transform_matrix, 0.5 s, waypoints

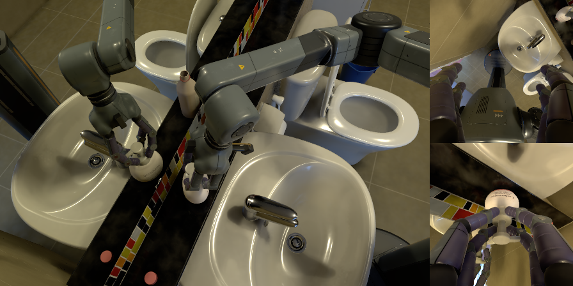R 605 -473 130, 32 -10 -94, 25 97 -2, 9, tips 22 -12 176, 22 16 178, -22 19 176, -22 -17 177. L 363 -48 524, 0 0 -100, 0 -100 0, 151, tips 22 88 176, 22 -88 176, -22 -88 176, -22 88 176. Camera 647 -157 856, -14 -46 -88, -93 37 -4
right matrix: -0.914 0.249 0.322 0.605 0.228 0.968 -0.100 -0.473 -0.336 -0.018 -0.942 0.130; gripper: 0.009; thumb: 0.022 -0.012 0.176; index: 0.022 0.016 0.178; middle: -0.022 0.019 0.176; ring: -0.022 -0.017 0.177
left matrix: 1.000 0.000 0.003 0.363 0.000 -1.000 -0.003 -0.048 0.003 0.003 -1.000 0.524; gripper: 0.151; thumb: 0.022 0.088 0.176; index: 0.022 -0.088 0.176; middle: -0.022 -0.088 0.176; ring: -0.022 0.088 0.176

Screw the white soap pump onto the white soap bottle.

right matrix: -0.821 0.517 0.242 0.603 0.489 0.855 -0.169 -0.475 -0.294 -0.020 -0.956 0.110; gripper: 0.000; thumb: 0.022 -0.010 0.176; index: 0.022 0.011 0.176; middle: -0.022 0.012 0.175; ring: -0.022 -0.009 0.176
left matrix: 1.000 0.000 0.000 0.367 0.000 -1.000 0.000 -0.052 0.000 0.000 -1.000 0.523
